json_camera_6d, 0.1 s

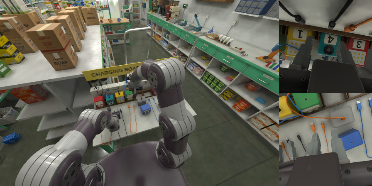R -34 -13 740, -5 37 93, 99 -11 10, 24. L -225 157 827, -25 -29 92, -96 22 -19, 50. Base. Camera 771, 0 -67 -74
{"right": {"position": [-0.034, -0.013, 0.740], "rotation": [-0.137, -0.924, 0.357, 0.989, -0.109, 0.096], "gripper": 0.024}, "left": {"position": [-0.225, 0.157, 0.827], "rotation": [0.144, 0.932, 0.333, -0.958, 0.215, -0.189], "gripper": 0.050}, "base": [0.000, 0.000, 0.000]}

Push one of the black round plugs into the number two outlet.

{"right": {"position": [-0.034, -0.013, 0.740], "rotation": [-0.137, -0.924, 0.357, 0.989, -0.110, 0.096], "gripper": 0.024}, "left": {"position": [-0.226, 0.162, 0.831], "rotation": [0.152, 0.927, 0.342, -0.953, 0.229, -0.198], "gripper": 0.024}, "base": [0.000, 0.000, 0.000]}
